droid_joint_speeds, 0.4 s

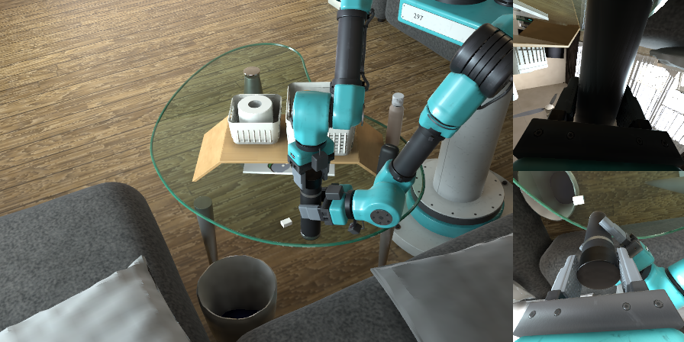R joints -17 81 68 -30 41 -38, 730 14 195, 0 0 -100, -98 18 0, 51. L joints 7 91 80 -68 -54 -2, 733 12 107, 49 -84 -25, 86 50 1, 51. Camera 1360 697 1031, -43 -62 -66, -79 61 -6

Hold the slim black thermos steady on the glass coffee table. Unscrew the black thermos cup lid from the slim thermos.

[0.00, 0.00, -0.02, 0.03, 0.02, -2.00, 0.56, 0.00, 0.00, 0.00, 0.00, 0.00, 0.00, 0.56]
